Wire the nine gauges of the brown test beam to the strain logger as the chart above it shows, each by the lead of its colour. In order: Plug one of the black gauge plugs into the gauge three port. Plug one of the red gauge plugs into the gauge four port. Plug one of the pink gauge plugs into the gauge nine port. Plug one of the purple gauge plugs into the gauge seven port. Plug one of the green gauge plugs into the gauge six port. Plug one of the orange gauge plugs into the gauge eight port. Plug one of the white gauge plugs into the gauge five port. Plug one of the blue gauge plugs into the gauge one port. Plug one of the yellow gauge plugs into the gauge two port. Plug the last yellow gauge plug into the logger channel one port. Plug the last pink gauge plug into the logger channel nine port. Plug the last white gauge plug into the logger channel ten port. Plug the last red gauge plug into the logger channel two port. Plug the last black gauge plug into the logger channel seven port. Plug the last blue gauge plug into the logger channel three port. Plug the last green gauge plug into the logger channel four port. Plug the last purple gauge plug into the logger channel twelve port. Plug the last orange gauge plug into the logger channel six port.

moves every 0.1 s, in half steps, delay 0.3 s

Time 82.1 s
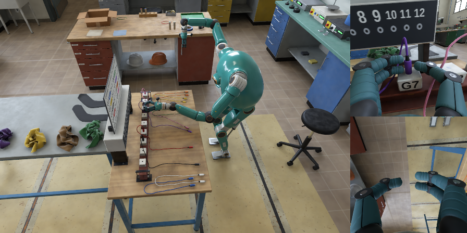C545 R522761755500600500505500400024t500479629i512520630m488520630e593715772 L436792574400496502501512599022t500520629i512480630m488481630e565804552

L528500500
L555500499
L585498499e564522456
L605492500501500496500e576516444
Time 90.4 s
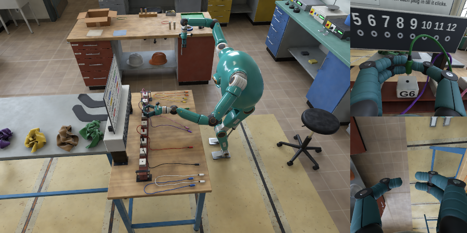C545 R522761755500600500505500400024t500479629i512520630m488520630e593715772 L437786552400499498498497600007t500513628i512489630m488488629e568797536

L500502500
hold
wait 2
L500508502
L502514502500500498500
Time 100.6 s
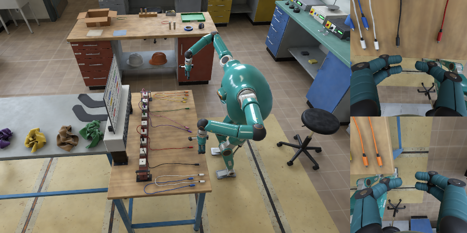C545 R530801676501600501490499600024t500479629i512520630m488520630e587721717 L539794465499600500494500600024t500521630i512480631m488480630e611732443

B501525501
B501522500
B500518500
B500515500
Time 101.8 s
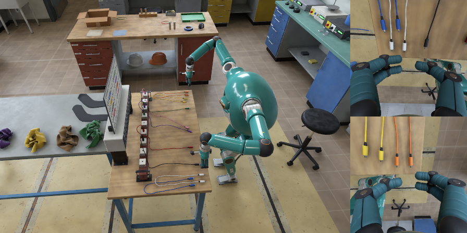C545 R531801654501600501490499599024t500479629i512520630m488520630e588721696 L541794443500600500494500600024t500521630i512480631m488480630e613732422

R487532510
R482548512
R482558512
R487562508498502502500
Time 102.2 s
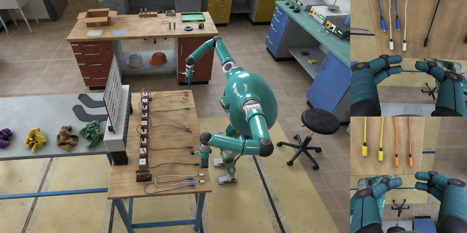C545 R530803655501600501490499599024t500479629i512520630m488520630e587723696 L541794443500600500494500600024t500521630i512480631m488480630e613731422

R493560505
R497550504
R498538500
R498528500
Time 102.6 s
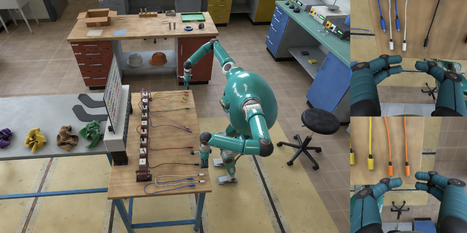C545 R527816657501600499491501600024t500479629i512520630m488520630e582729696 L541794443500600500494500600024t500521630i512480631m488480630e613731422

R500520500
R501514506500498500500
R501512508500496500500
R499508506
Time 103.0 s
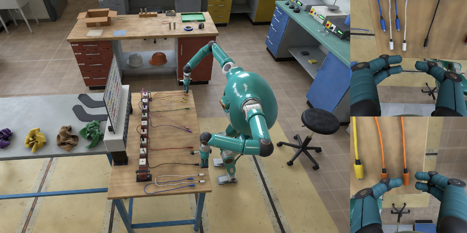C545 R526824657500600499491501600024t500479629i512520630m488520630e580732696 L541794443500600500494500600024t500521630i512480631m488480630e613731422

R500506502
R500504500
hold
hold
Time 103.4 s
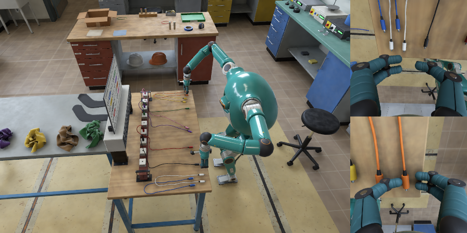C545 R526826658500600499489501599024t500479629i512520630m488520630e580733696 L541794443500600500494500600024t500521630i512480631m488480630e613731422

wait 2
R500504500
R500506500
Rm500500501
hold
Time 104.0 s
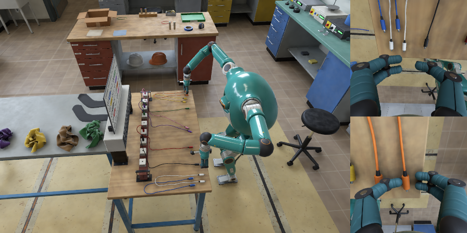C545 R526826658500600500489501599024t500479629i512520630m488520630e580733696 L541794443500600500494500600024t500521630i512480631m488480630e613731422

Rt500500501
Ri500500501
hold
Rm500501502
hold
Rt500499501
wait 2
R498506500t500504501i500496501m500496501
Rt500505500i500495500m500495500
Ri500495500
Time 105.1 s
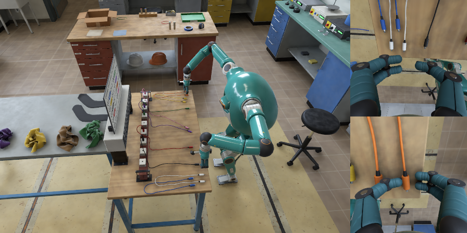C545 R526826658500600500489500599023t500479629i512520631m488520630e580733696 L541794443500600500494500600024t500521630i512480631m488480630e613731422

Rt500503500i500495500m500495500
Rt500503500i500495500m500495500
Ri500495500
Rt500498500i500495500m500500501
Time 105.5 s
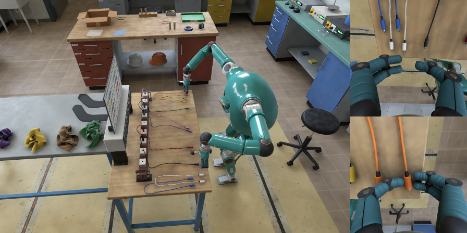C545 R526826658500600500489500599015t500483629i512515630m488516630e580733696 L541794443500600500494500600024t500521630i512480631m488480630e613731422

Rt500502498i500498499m500498499
Rt500510493i500492495m500492495
Rt500518489i500488492m500487492
Rt500518489i500486492m500486492
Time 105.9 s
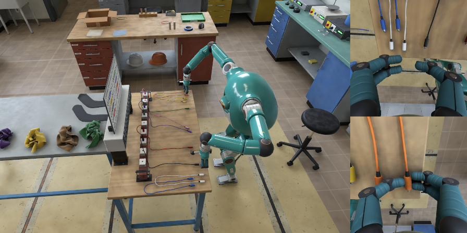C545 R526826658500600500489500599011t500484629i512511631m488513630e580733696 L541794443500600500494500600024t500521630i512480631m488480630e613731422

Rt500518489i500485492m500485492
hold
hold
R498480498
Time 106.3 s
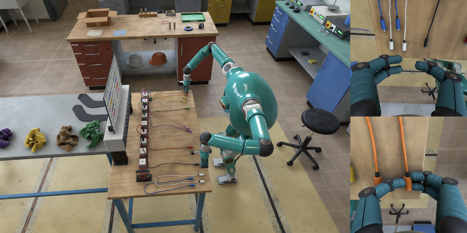C545 R526827658500600500489500599007t500487627i512511629m488512629e580733696 L541794443500600500494500600024t500521630i512480631m488480630e613731422

R493454493
R477426477500498500500
R461410460
R444414448500498500500
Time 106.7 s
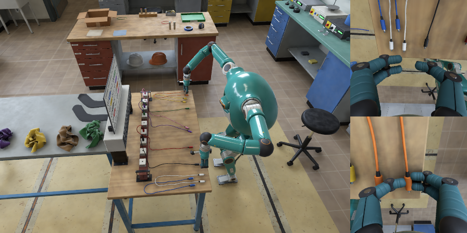C545 R526825658500600500489500599007t500487628i512511630m488511629e580733696 L541794443500600500494500600024t500521630i512480631m488480630e613732422

R434424439500496500500e435516473
R429434430e420522461
R425444427500496500500e414524450
R423452427500494502500e419518445
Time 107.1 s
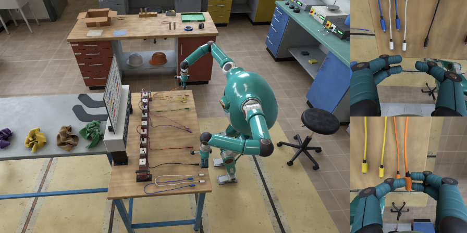C545 R517807651500600500488500599007t500487628i512511630m488511629e576732694 L541794443500600500494500600024t500521630i512480631m488480630e613731422

R419454425499496504500e422510437
R419460425499496510500
R419464425498496516500
R419464427495494524500
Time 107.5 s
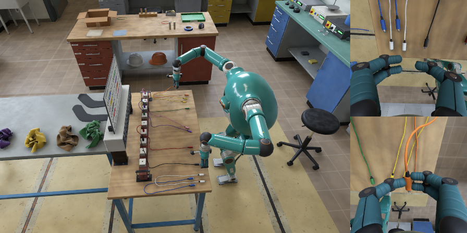C545 R498793633499600499483500599007t500487628i512511630m488511629e553737680 L541794443500600500494500600024t500521630i512480631m488480630e613731422

R417468428494494529500
R412474432491494537500
R412482436490492543500
R418498449487492551500e497516496
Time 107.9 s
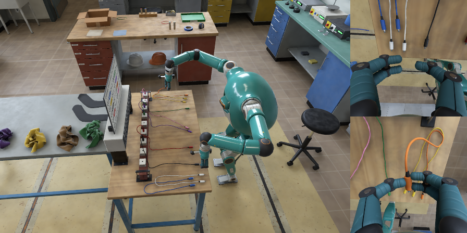C545 R480785616486599496480501598007t500487628i512511630m488511629e541737667 L541794443500600500494500600024t500521630i512480631m488480630e613731422

R426510464484492558500t500516489i500484490
R436518477482492560500
R444520482480492560500
R448520483480494562500
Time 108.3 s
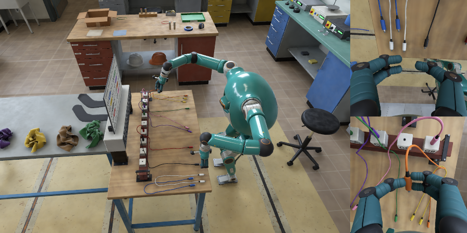C545 R460782603454588487474501597007t500487628i512511630m488511629e539741664 L541794443500600500494500600024t500521630i512480631m488480630e613732422

R450516483480496560500
R454514482480498560500
R456512482480498558500e526632475
R462512485481498554500e533654452
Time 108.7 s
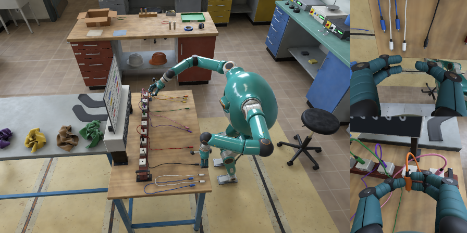C545 R446785598422557474469502595007t500487628i512511630m488511629e543755668 L541794443499600500494500600024t500521630i512480631m488480630e613732422

R467510494481502548500e539648433
R478510499487502539500e538624426
R488506502492502529500e533586436
R496506501e519548460
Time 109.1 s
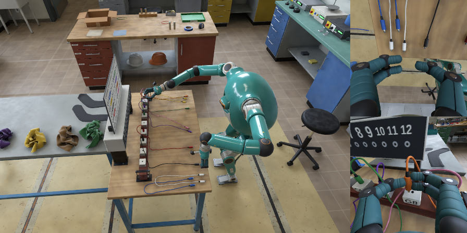C545 R436786594407517467467503594007t500487628i512511630m488511629e549784658 L541794443500600500494500600024t500521630i512480631m488480630e613731422

R500504500497500506500e508520483
Rt500518488m500484491
hold
hold
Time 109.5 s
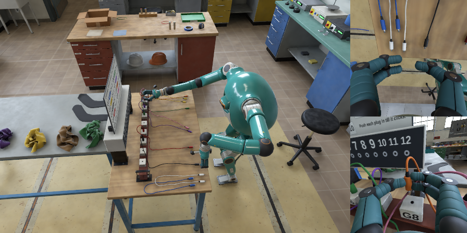C545 R433786593405500468468502595007t500487628i512511630m488511629e553795650 L541794443500600500494500600024t500521630i512480631m488480630e613731422

R501502504
R505506507500500502500
R505508507
R505508505
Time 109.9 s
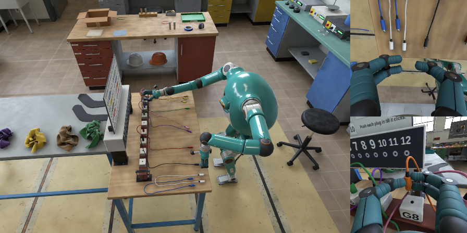C545 R433786594405499467467503594007t500487628i512511630m488511630e553796649 L541794443500600500494500600024t500521630i512480631m488480630e613731422

R505506505
R505508505
R504512503
R502514500
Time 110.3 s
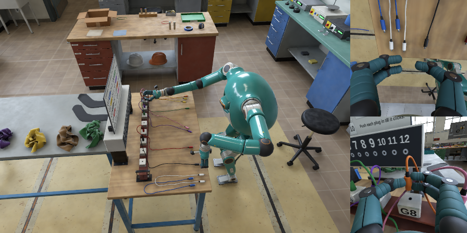C545 R434788595405498467467503595007t500487628i512511630m488511630e555797649 L541794443500600500494500600024t500521630i512480631m488480630e613731422

R500516500
R498514500
R498514502
R500516502
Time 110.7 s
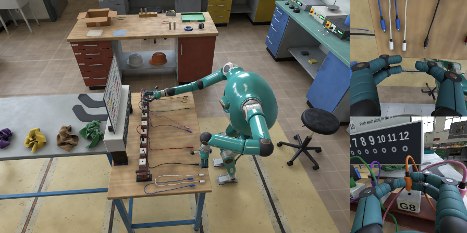C545 R435790595405498467467503594007t500487628i512511630m488511630e556799649 L541794443500600500494500600024t500521630i512480631m488480630e613731422

hold
R498512502
hold
hold
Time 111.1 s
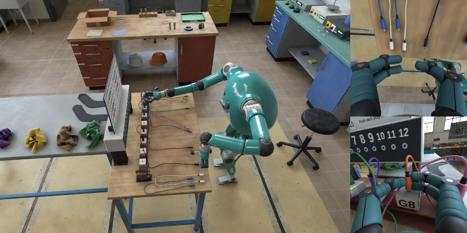C545 R435792595406497467467503594007t500487628i512511630m488511630e557800648 L541794443500600500494500600024t500521630i512480631m488480630e613731422

hold
R498514502
R497522504
R497526506
R497528506
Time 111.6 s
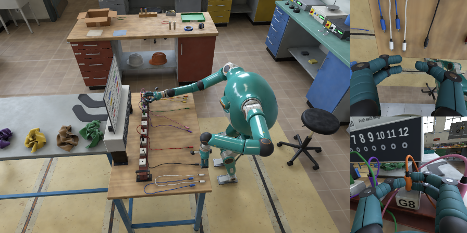C545 R435792595406497467467502594007t500487628i512511630m488511630e557800648 L541794443500600500494500600024t500521630i512480631m488480630e613731422

R497530504502502498500
R497532504508502499500
R497532504510502501500
R497530504512502502500
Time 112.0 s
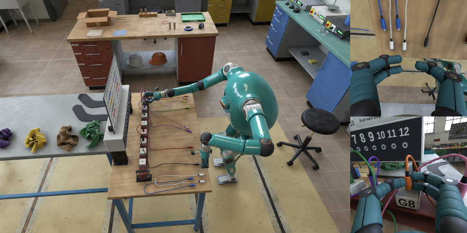C545 R435792595406497467467501594007t500487628i512511630m488511630e557800647 L541794443499600500494500600024t500521630i512480631m488480630e613731422

R497528506508500501500
R497528506
R497530506
R497532506500502498500
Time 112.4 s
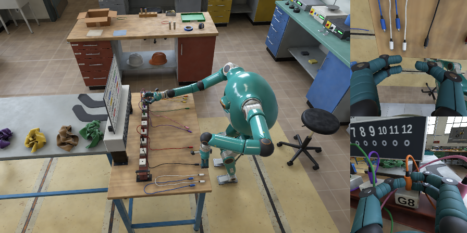C545 R435794595406498467468492594007t500487628i512511630m488511630e557800647 L541794443499600500494500600024t500521630i512480631m488480630e613731422

hold
R497534508
hold
hold
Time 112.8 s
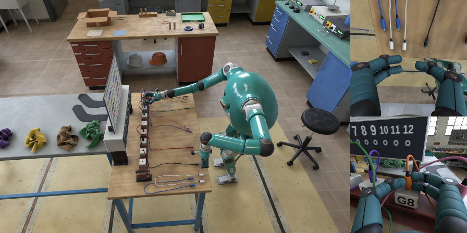C545 R435794595406497467467491594007t500487628i512511630m488511629e557801647 L541794443499600500494500600024t500521630i512480631m488480630e613731422

R498502500t500516490i500485492m500486493
R502502498t500507495i500494496m500495496
Rt500496501i500505500m500505500
Rt500492502i500509500m500509500
Rt500491502i500509500m500509501
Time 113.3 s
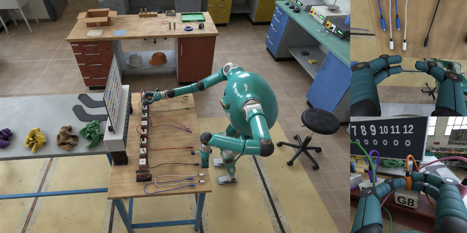C545 R435793595405499468468491594007t500487628i512511630m488511630e557800648 L541794443500600500494500600024t500521630i512480631m488480630e613731422

Rm500508501
Rt500498500i500502500m500506501
R500502500
hold
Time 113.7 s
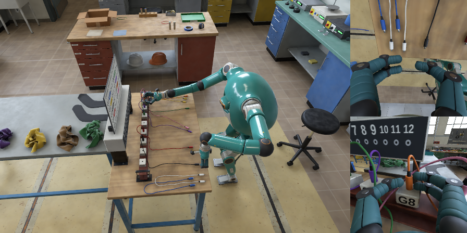C545 R435794595405498468468491594022t500479630i512519630m488519630e557800648 L541794443499600500494500600024t500521630i512480631m488480630e613731422

R504502503 L501500496
R525498511m500500501 L507490477
R551494523500500498500 L514488453
R578484539503500490500m500498500 L521514432
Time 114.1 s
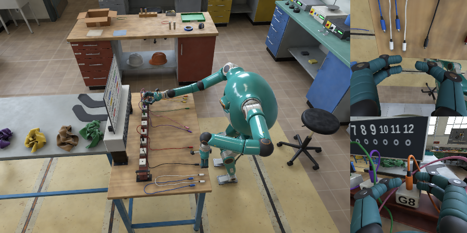C545 R436794595405498468468491594026t500478629i512520630m488523631e557800648 L541794443499600500494500600024t500521630i512480631m488480630e613731422

R592476553507500479500m500497499 L524546427500502498500
R587472556511500465500 L519568448
R576472552515500451500e505372614 L507578475
R568472551518500444500m500499500e494350594 L501574490
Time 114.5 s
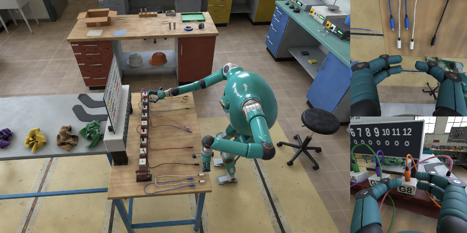C545 R449791601405504468468492594026t500479629i512520630m488522631e566797666 L544795432499600500494500600024t500521630i512480631m488480630e619742421

R561472555518498442500 L501558496
R557468558518500440500 L502536500
R553466559520498440500
R547470557522486444500 L500502500
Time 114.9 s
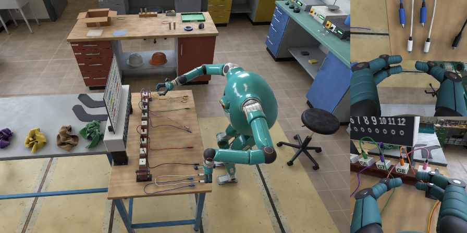C545 R466787613414541471465493593024t500479629i512520630m488520630e566767687 L546811426500600500495500600024t500521630i512480631m488480630e620747421

R541470554519474448500
R538472549520464454500
R536472547522458459500
R535476543523456463500
